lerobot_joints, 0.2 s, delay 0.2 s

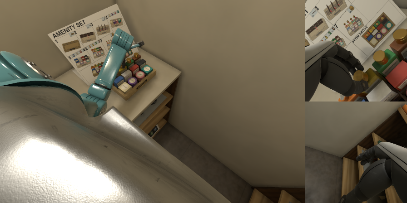R joints -46 -1 9 104 -21 -23 41, 138 -321 735, 0 0 -100, 88 -48 0, 96, tips 15 -12 123, 21 106 124, 4 106 125. L joints 13 21 18 103 -16 -101 56, 392 527 974, 0 0 -100, -14 -99 0, 21, tips 16 -28 125, 24 -63 126, 6 -63 126. Torso joints 431. Base. Head 40 58. Camera 85 44 1473, 40 34 -85, 65 -76 0
{"right_j1.pos": -45.8, "right_j2.pos": -1.1, "right_j3.pos": 9.0, "right_j4.pos": 104.0, "right_j5.pos": -21.1, "right_j6.pos": -22.9, "right_j7.pos": 40.7, "right_grip.pos": 100, "right_thumb_x.pos": 15.0, "right_thumb_y.pos": -12.0, "right_thumb_z.pos": 123.1, "right_index_x.pos": 21.2, "right_index_y.pos": 105.6, "right_index_z.pos": 124.2, "right_middle_x.pos": 4.1, "right_middle_y.pos": 106.3, "right_middle_z.pos": 125.3, "left_j1.pos": 13.0, "left_j2.pos": 20.9, "left_j3.pos": 18.4, "left_j4.pos": 102.7, "left_j5.pos": -16.1, "left_j6.pos": -100.6, "left_j7.pos": 56.1, "left_grip.pos": 22, "left_thumb_x.pos": 16.0, "left_thumb_y.pos": -27.7, "left_thumb_z.pos": 124.5, "left_index_x.pos": 24.0, "left_index_y.pos": -63.2, "left_index_z.pos": 125.7, "left_middle_x.pos": 6.1, "left_middle_y.pos": -63.4, "left_middle_z.pos": 125.6, "t1.pos": 430.9, "forward.pos": 0.0, "left.pos": 0.0, "turn_left.pos": 0.0, "pan.pos": 40.2, "tilt.pos": 58.2}

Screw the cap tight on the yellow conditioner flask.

{"right_j1.pos": -45.7, "right_j2.pos": -1.0, "right_j3.pos": 9.0, "right_j4.pos": 103.9, "right_j5.pos": -21.1, "right_j6.pos": -22.9, "right_j7.pos": 40.7, "right_grip.pos": 100, "right_thumb_x.pos": 15.0, "right_thumb_y.pos": -12.0, "right_thumb_z.pos": 123.1, "right_index_x.pos": 21.2, "right_index_y.pos": 105.6, "right_index_z.pos": 124.3, "right_middle_x.pos": 4.0, "right_middle_y.pos": 106.3, "right_middle_z.pos": 125.3, "left_j1.pos": -2.7, "left_j2.pos": 33.1, "left_j3.pos": 25.7, "left_j4.pos": 106.9, "left_j5.pos": 22.8, "left_j6.pos": -78.3, "left_j7.pos": 19.3, "left_grip.pos": 2, "left_thumb_x.pos": 17.7, "left_thumb_y.pos": -54.0, "left_thumb_z.pos": 115.1, "left_index_x.pos": 21.8, "left_index_y.pos": -52.0, "left_index_z.pos": 121.3, "left_middle_x.pos": 6.1, "left_middle_y.pos": -53.3, "left_middle_z.pos": 120.5, "t1.pos": 431.0, "forward.pos": 0.0, "left.pos": 0.0, "turn_left.pos": 0.0, "pan.pos": 40.1, "tilt.pos": 58.2}
